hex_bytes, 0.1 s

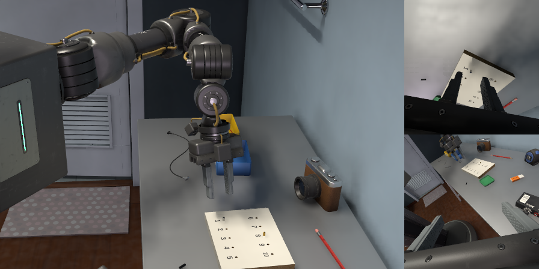R -99 546 537, 27 51 82, 92 11 -38, 110. L 59 671 1050, 12 96 -26, 91 0 41, 36. Camera 1533, 1 45 89, 100 -3 0

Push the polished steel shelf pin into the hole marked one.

8008008008008008000008088037C77FF7A57FFACD
